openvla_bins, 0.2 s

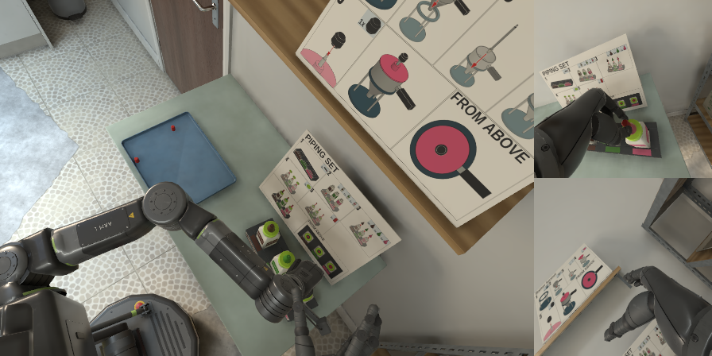R 104 196 496, 22 -91 35, 96 15 -22, 96, tips 15 -12 123, 21 106 124, 4 106 125, -13 107 122, -28 104 102. L 110 291 838, 6 57 82, -63 66 -41, 3, tips 15 -32 125, 16 -57 126, 7 -44 64, -10 -42 57, -22 -41 51. Base. Camera 1067, 13 -44 -89

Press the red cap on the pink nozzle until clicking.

128 128 128 128 128 128 255 128 128 128 128 128 128 128 128 128 128 128 128 128 128 128 128 130 132 128 128 128 0 128 128 128 128 128 128 128 127 128 128 126 127 128 127 127 128 128 128
